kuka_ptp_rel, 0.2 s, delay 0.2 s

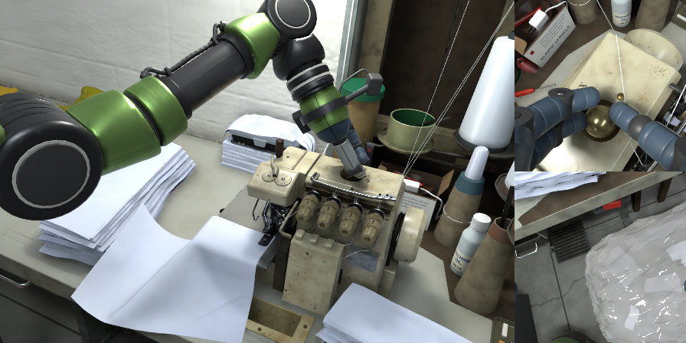R joints -6 17 96 58 -98 71, 608 -22 157, 41 39 -82, 52 -84 -15, 126, tips 0 -75 146, 12 74 147, -12 74 147. L joints 23 47 63 43 -103 51, 777 400 234, 57 1 -82, -25 -95 -18, 12, tips 0 16 145, 12 -9 144, -12 -17 147. Torso joints 599. Camera 433 -81 569, 30 79 -53, 94 -33 3

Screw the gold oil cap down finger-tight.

R: PTP_REL {A1 0.01, A2 -0.02, A3 0.05, A4 0.01, A5 -0.01, A6 0.02}
L: PTP_REL {A1 0.06, A2 1.54, A3 -2.95, A4 -1.09, A5 -0.95, A6 -4.00}
L: GRIP(0.3)
L: SET_thumb({thumb_x 0.0, thumb_y 3.3, thumb_z 1.2})
L: SET_middle({middle_x 0.0, middle_y -3.5, middle_z 1.0})
